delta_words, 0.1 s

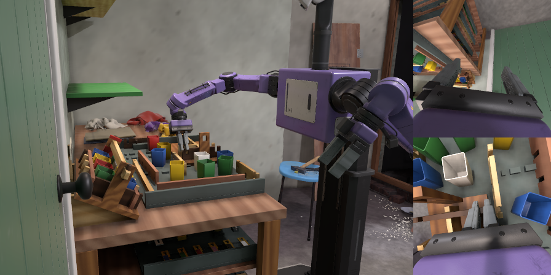R -93 387 1461, 17 86 -48, -94 0 -35, 13. L 310 260 837, -57 82 5, -8 0 -100, 94. Base. Camera 470, 0 23 97, 100 -1 0

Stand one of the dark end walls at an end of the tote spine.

R down 3 tipaway 0 close 6 L right 0 B500500500
